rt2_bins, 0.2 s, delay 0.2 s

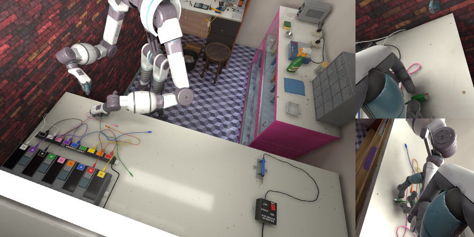R 562 45 127, 34 21 -92, -23 96 13, 0, tips 29 54 100, 26 59 153, 9 54 93. L 573 176 9, 4 -16 -99, -79 60 -13, 4, tips 24 -41 133, 27 -76 136, 9 -54 92. Base. Camera 647 984 1102, -37 -34 -86, -74 68 5

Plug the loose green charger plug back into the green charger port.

0 128 128 128 128 128 128 255 128 128 128 128 128 128 128 128 128 125 130 128 128 128 128 247 128 128 128 128 128 128 128 128 128 128 128 128
